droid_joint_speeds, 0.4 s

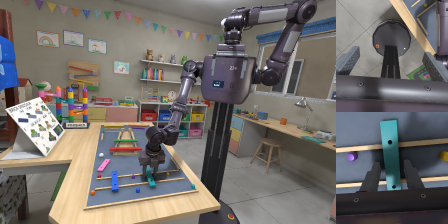R joints 28 1 -19 56 51 -95 100, 532 -229 39, -16 -14 -98, -69 73 1, 40. L joints 164 13 -124 110 -50 63 -172, 374 27 523, 0 0 -100, 0 -100 0, 110. Torso joints 832. Base. Camera 1144 97 484, -90 -39 -20, -41 91 10

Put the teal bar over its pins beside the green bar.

[0.00, -0.03, 0.04, -0.04, -0.02, 0.06, 0.00, 0.64, 0.00, 0.00, 0.00, 0.00, 0.00, 0.00, 0.00, 0.00, 0.000, 0.000, 0.000, 0.000]
